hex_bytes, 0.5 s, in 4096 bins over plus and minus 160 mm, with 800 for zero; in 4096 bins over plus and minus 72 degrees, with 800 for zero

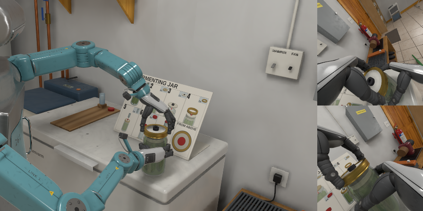R 25 562 1079, 3 20 98, 100 0 -3, 86, tips 15 -5 125, 21 95 126, 4 97 126. L 24 491 1076, -1 100 0, -100 -1 1, 83, tips 16 2 125, 22 -95 126, 5 -97 125. Base. Camera 667, 2 35 94, 100 -7 0

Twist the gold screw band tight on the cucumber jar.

80080080080080080040D8008008008008008008008008007F78207FF7FC7FBD5F4B2800800800800800800800800800800800800
